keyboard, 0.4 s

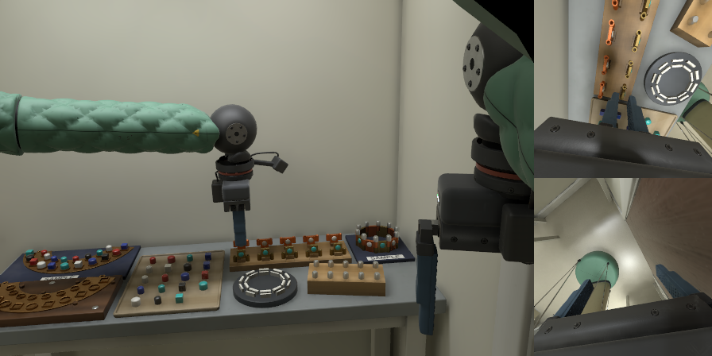R 180 238 332, 0 100 0, 97 0 -26, 110. L -72 372 830, 0 100 1, 5 1 -100, 16. Base. Camera 1256, -2 30 95, 100 6 0

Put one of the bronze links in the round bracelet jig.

L> a1 f22
